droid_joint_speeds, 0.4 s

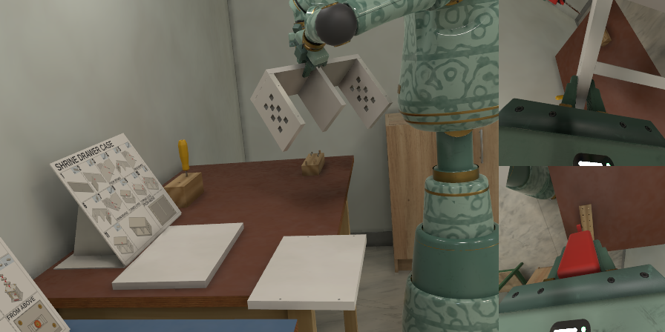R joints 78 70 -72 105 127 -119 -15, 415 -391 1185, -1 0 -100, 100 0 -1, 42. L joints 75 30 -84 119 69 -56 -33, 410 -63 1192, 31 -71 -63, -46 47 -75, 17. Torso joints 505. Base. Camera 301 1728 1297, 16 -96 -21, -98 -14 -11

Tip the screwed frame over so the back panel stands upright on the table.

[-0.01, 0.01, 0.00, 0.00, 0.00, 0.01, -0.01, 0.71, 0.33, 0.05, -0.21, -0.54, 1.14, -0.26, -0.47, 1.00, 0.000, 0.000, 0.000, 0.000]
